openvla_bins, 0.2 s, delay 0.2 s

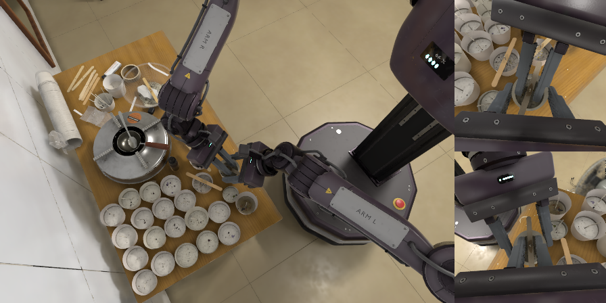R 5 43 841, 58 59 56, -49 80 -34, 17. L 8 48 855, -65 14 75, 24 -89 38, 58. Camera 849, -1 -39 -92

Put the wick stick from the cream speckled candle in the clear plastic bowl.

128 129 128 128 128 128 0 128 128 128 128 128 128 130
